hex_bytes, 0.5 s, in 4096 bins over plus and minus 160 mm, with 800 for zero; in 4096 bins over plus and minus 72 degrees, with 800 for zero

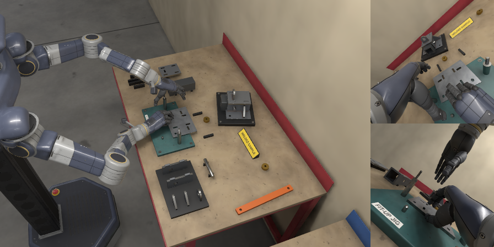R -87 1155 1011, 58 67 46, 53 -74 42, 24, tips 16 27 124, 24 66 126, 6 66 125, -10 40 66, -22 39 59. L -74 1060 1044, 0 100 0, -95 0 -33, 96, tips 15 21 118, 22 -115 119, 4 -115 121, -13 -116 117, -28 -113 96. Base. Camera 1197, 0 76 65, 100 0 0

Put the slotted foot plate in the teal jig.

6D67A078B800800800C4F7ED8078068008008008008008008008008008008008008557A78F4800800800000800800800800800800800800800800800800800800800800800800
